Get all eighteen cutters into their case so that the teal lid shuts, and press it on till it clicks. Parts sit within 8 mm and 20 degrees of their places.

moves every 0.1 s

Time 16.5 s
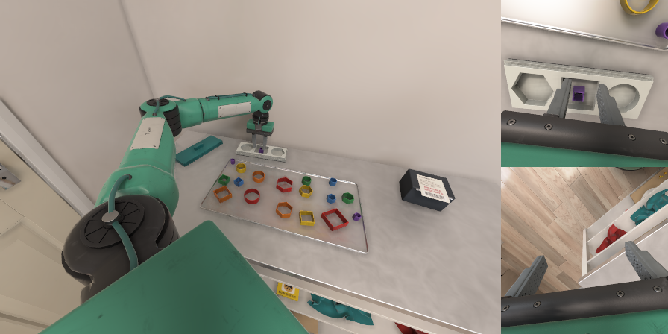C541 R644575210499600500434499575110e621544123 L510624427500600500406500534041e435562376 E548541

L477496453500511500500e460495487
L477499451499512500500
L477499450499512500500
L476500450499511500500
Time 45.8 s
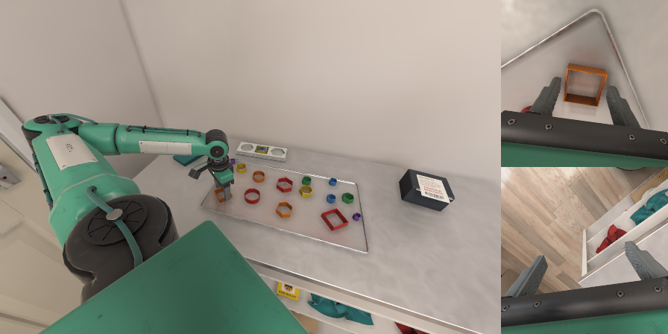C541 R644575210499600500434499575110e621543124 L475633367500600500445500584064e386560345 E548541

L499499499500500500483
hold
hold
hold
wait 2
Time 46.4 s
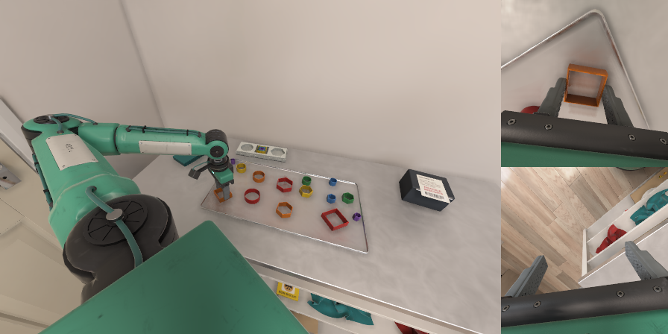C541 R644575210499600500434499575110e621543124 L475633367500600500445500584051e386560345 E548541

L500488499
L501477501
L504475508500497500500
L510480518500494500500
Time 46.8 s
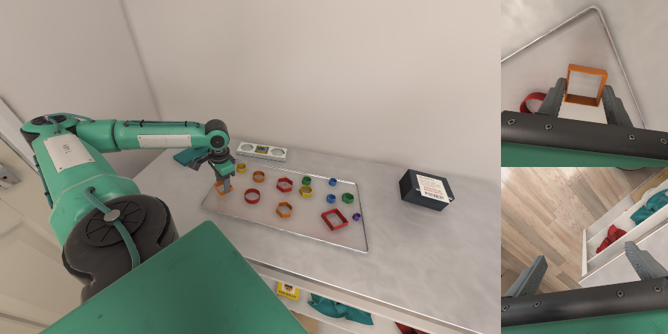C541 R644575210499600500434499575110e621543124 L476624370500600500443500582051e386560345 E548541

L518487531500491500500
L524493541500489500500
L526497546501488500500
L526499546501488500500
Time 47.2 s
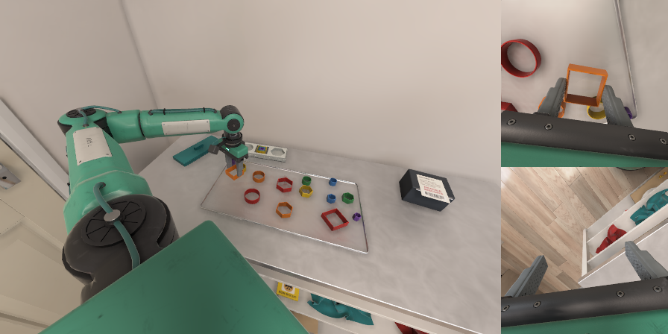C541 R644575210499600500434499575110e621543123 L487622388500600499430501571051e397560356 E548541

L525499545501488500500
L525499545501488500500e535500525
L526500545501488500500e537499524
L526500546501488500500e539498523
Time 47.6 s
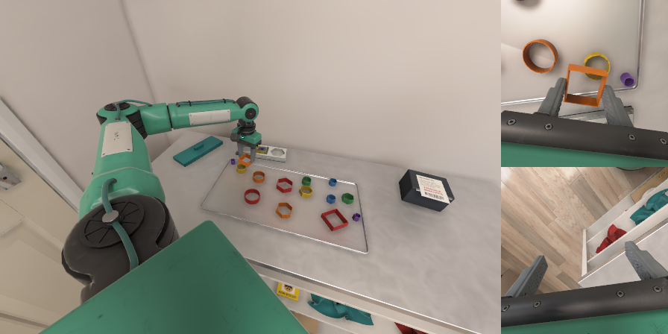C541 R644575210499600500434499575110e621543123 L499622408500600499418501557051e413561367 E548541

L526499546501488500500
L526499545501488500500
L524500543502488500500
L522501540502488500500
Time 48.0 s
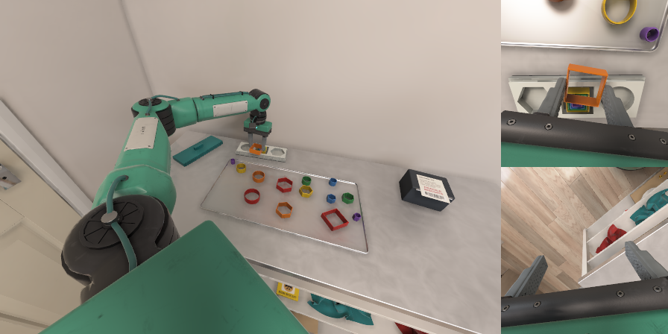C541 R644575210499600500434499575110e621544123 L510622427500600499409500541051e431561374 E548541

L517503532501488500500
L513505524501489500500
L507506515501492500500e519499504
L503505506501495500500e509499501
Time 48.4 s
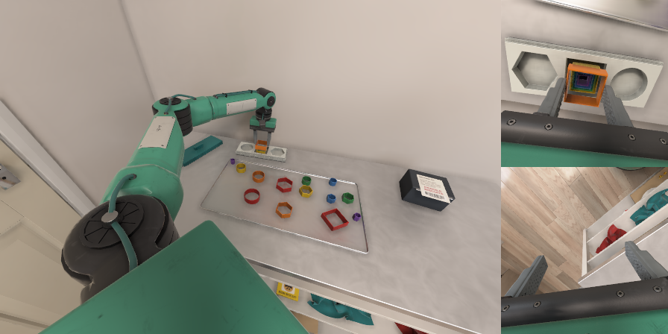C541 R644575210499600500434499575110e621544123 L515625437500600499404500528051e443561377 E548541

L500502501501497499500
hold
L499500500500500500500
hold
